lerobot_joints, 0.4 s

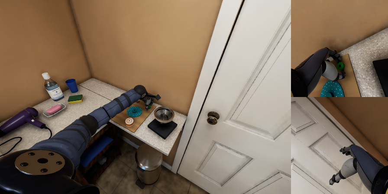R joints 30 33 15 137 5 -78 101, 518 -397 474, 98 22 2, 21 -96 18, 96, tips 15 -12 123, 21 106 124, 4 106 125, -13 107 122, -28 104 102. L joints 42 41 -35 75 35 -62 28, 667 374 23, 2 0 -100, -98 -19 -2, 42, tips 14 -19 124, 23 -76 125, 6 -76 125, -10 -40 66, -22 -39 60. Torso joints 723. Base. Head 33 38. Camera 122 47 598, 66 43 -61, 55 -84 0
{"right_j1.pos": 30.1, "right_j2.pos": 32.9, "right_j3.pos": 15.0, "right_j4.pos": 137.1, "right_j5.pos": 4.5, "right_j6.pos": -78.0, "right_j7.pos": 101.2, "right_grip.pos": 100, "right_thumb_x.pos": 14.9, "right_thumb_y.pos": -12.0, "right_thumb_z.pos": 123.1, "right_index_x.pos": 21.1, "right_index_y.pos": 105.7, "right_index_z.pos": 124.2, "right_middle_x.pos": 3.9, "right_middle_y.pos": 106.3, "right_middle_z.pos": 125.3, "right_ring_x.pos": -12.6, "right_ring_y.pos": 106.7, "right_ring_z.pos": 121.6, "right_little_x.pos": -28.2, "right_little_y.pos": 104.4, "right_little_z.pos": 102.2, "left_j1.pos": 42.1, "left_j2.pos": 40.6, "left_j3.pos": -34.8, "left_j4.pos": 74.5, "left_j5.pos": 34.8, "left_j6.pos": -62.4, "left_j7.pos": 28.4, "left_grip.pos": 44, "left_thumb_x.pos": 14.4, "left_thumb_y.pos": -18.5, "left_thumb_z.pos": 124.5, "left_index_x.pos": 23.5, "left_index_y.pos": -75.6, "left_index_z.pos": 125.4, "left_middle_x.pos": 6.1, "left_middle_y.pos": -75.8, "left_middle_z.pos": 125.3, "left_ring_x.pos": -9.7, "left_ring_y.pos": -40.4, "left_ring_z.pos": 65.7, "left_little_x.pos": -21.5, "left_little_y.pos": -38.9, "left_little_z.pos": 59.5, "t1.pos": 722.9, "forward.pos": 0.0, "left.pos": 0.0, "turn_left.pos": 0.0, "pan.pos": 33.1, "tilt.pos": 37.8}

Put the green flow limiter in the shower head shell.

{"right_j1.pos": 30.2, "right_j2.pos": 32.9, "right_j3.pos": 14.8, "right_j4.pos": 136.9, "right_j5.pos": 4.3, "right_j6.pos": -78.0, "right_j7.pos": 101.3, "right_grip.pos": 100, "right_thumb_x.pos": 14.9, "right_thumb_y.pos": -12.0, "right_thumb_z.pos": 123.1, "right_index_x.pos": 21.1, "right_index_y.pos": 105.6, "right_index_z.pos": 124.3, "right_middle_x.pos": 3.9, "right_middle_y.pos": 106.3, "right_middle_z.pos": 125.3, "right_ring_x.pos": -12.6, "right_ring_y.pos": 106.7, "right_ring_z.pos": 121.6, "right_little_x.pos": -28.2, "right_little_y.pos": 104.3, "right_little_z.pos": 102.2, "left_j1.pos": 42.1, "left_j2.pos": 40.5, "left_j3.pos": -34.8, "left_j4.pos": 74.0, "left_j5.pos": 34.8, "left_j6.pos": -62.1, "left_j7.pos": 28.2, "left_grip.pos": 26, "left_thumb_x.pos": 15.1, "left_thumb_y.pos": -26.2, "left_thumb_z.pos": 124.5, "left_index_x.pos": 23.5, "left_index_y.pos": -68.1, "left_index_z.pos": 125.4, "left_middle_x.pos": 6.1, "left_middle_y.pos": -68.3, "left_middle_z.pos": 125.3, "left_ring_x.pos": -10.2, "left_ring_y.pos": -40.5, "left_ring_z.pos": 66.0, "left_little_x.pos": -21.4, "left_little_y.pos": -39.0, "left_little_z.pos": 59.5, "t1.pos": 722.7, "forward.pos": -0.1, "left.pos": 0.0, "turn_left.pos": 0.0, "pan.pos": 33.1, "tilt.pos": 37.7}
